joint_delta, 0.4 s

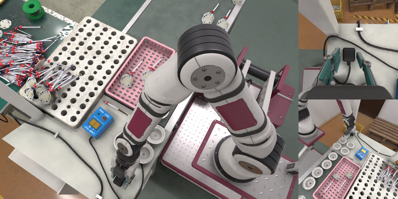R joints 91 33 33 133 36 9 -100, 598 -332 786, 42 0 -91, 1 -100 1, 47. Torso joints 301. Camera 589 -210 1660, -33 -20 -92, -51 86 0

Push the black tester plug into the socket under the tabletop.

R508501508503501493496453
